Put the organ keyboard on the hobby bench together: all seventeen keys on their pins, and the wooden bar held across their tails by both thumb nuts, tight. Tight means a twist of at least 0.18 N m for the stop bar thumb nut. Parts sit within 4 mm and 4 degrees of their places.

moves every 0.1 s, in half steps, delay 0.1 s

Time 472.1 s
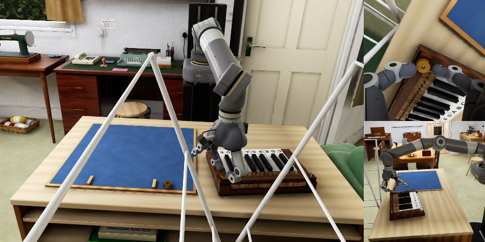C525 R538620435502600500444501583025t500475658i530625657m500523660r470625656e527535532

R500498500499406502500
R500500500500408500500
R498500499500406500500e492508499
R499500497500408500500
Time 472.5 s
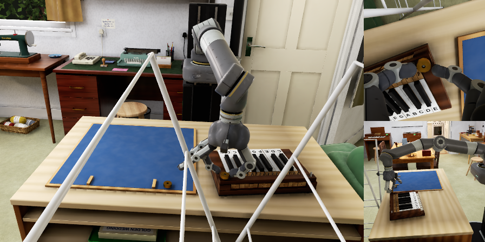C525 R538621435500600501403500524025t500475658i530625657m500523660r470625656e527536531

R501498498500416500500
R504500502500438500500
R502500501498462499500
R498500499498484499500
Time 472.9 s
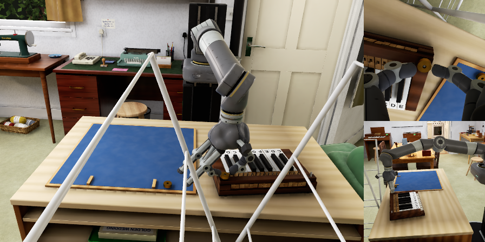C525 R538620435500600500405500469025t500475658i530625657m500523660r470625656e527537531

R498500499500496500500
hold
hold
R499500502t500506500m500496500
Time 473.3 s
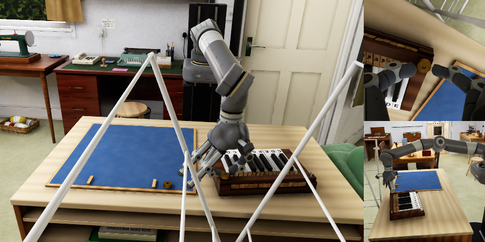C525 R538620434500600500406500465025t500475658i530625657m500523660r470625656e526537531

Rm500495500
Rt500506500m500495500
R500500500500502500500m500495500
R498500499500512500500t500500499m500497499r500499501
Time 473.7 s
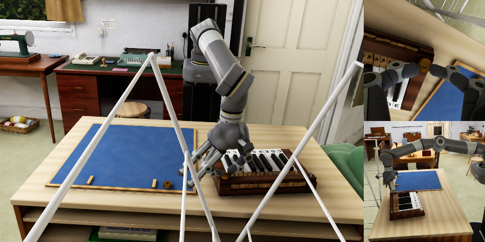C525 R538620435500600500406500465017t500479659i530625657m500519661r470625656e526536531

R498502499500528500500t500503497i500497503m500492496r500495504
R499502502500554500500t500507495i500493506m500488493r500493506
R501500503500578500500t500509494i500491508m500487492r500493506
R501500503500590500500t500510495i500492506m500485493r500492506e498498499
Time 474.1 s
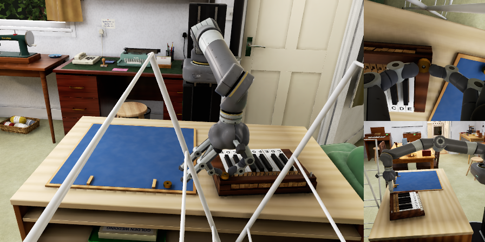C525 R538621435500600500400500496016t500478658i530621661m500518660r470620661e526536532

R499500502500594500500i500492506r500492506
R499500502500596500500i500492506m500485492r500492506
R500500500500596500500i500492505r500492505
R500502500500592500500i500492505r500492505
